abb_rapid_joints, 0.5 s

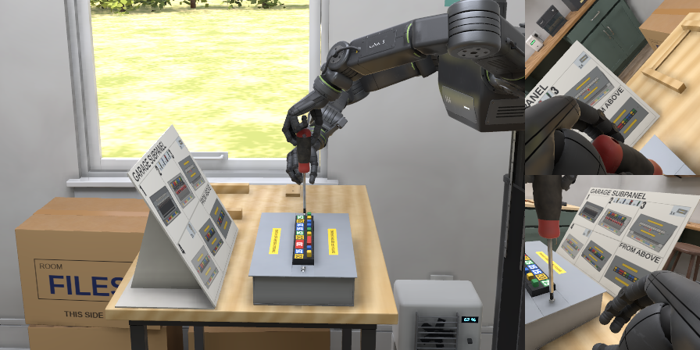R joints 62 41 -85 109 35 -32 79, 511 10 115, -3 59 -81, 94 28 17, 18, tips 13 24 104, 20 54 105, 5 55 105, -8 34 56, -18 33 50. L joints 122 44 -125 111 79 -46 52, 543 145 245, -1 1 -100, -94 35 1, 26, tips 13 -20 104, 20 -59 106, 5 -59 105, -8 -36 47, -18 -35 43. Torso joints 751. Base. Camera 861 1698 619, -14 -95 -27, -99 15 -1
T_ROB_R: MoveAbsJ [62.0,40.8,-84.8,108.6,35.0,-31.9,79.2], vmax, fine, tool0;
T_ROB_R: g_MoveTo 17.9;
T_ROB_R: Set_thumb [12.5,24.1,104.2];
T_ROB_R: Set_index [20.0,54.1,105.3];
T_ROB_R: Set_middle [5.1,55.1,105.2];
T_ROB_R: Set_ring [-8.3,33.7,55.7];
T_ROB_R: Set_little [-18.0,32.7,50.2];
T_ROB_L: MoveAbsJ [122.3,44.3,-124.8,110.9,78.6,-46.1,51.7], vmax, fine, tool0;
T_ROB_L: g_MoveTo 26.0;
T_ROB_L: Set_thumb [12.6,-20.3,104.0];
T_ROB_L: Set_index [20.4,-59.0,105.6];
T_ROB_L: Set_middle [5.0,-58.9,105.0];
T_ROB_L: Set_ring [-8.3,-36.2,46.9];
T_ROB_L: Set_little [-18.0,-34.7,42.6];
Set_torso [750.8];
Set_base [0.0,0.0,0.0];

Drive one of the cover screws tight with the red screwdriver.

T_ROB_R: MoveAbsJ [62.0,40.8,-84.8,108.6,35.1,-31.8,79.1], vmax, fine, tool0;
T_ROB_R: g_MoveTo 18.0;
T_ROB_R: Set_thumb [12.5,23.9,104.3];
T_ROB_R: Set_index [20.0,53.6,104.8];
T_ROB_R: Set_little [-17.9,32.5,50.1];
T_ROB_L: MoveAbsJ [101.7,41.8,-102.2,82.1,130.0,-65.1,-58.7], vmax, fine, tool0;
T_ROB_L: g_MoveTo 11.0;
T_ROB_L: Set_thumb [14.9,-40.6,97.8];
T_ROB_L: Set_index [18.7,-48.8,103.3];
T_ROB_L: Set_middle [5.5,-48.1,101.5];
T_ROB_L: Set_ring [-8.6,-35.6,46.5];
T_ROB_L: Set_little [-17.4,-34.0,43.4];
Set_base [0.0,0.1,0.0];
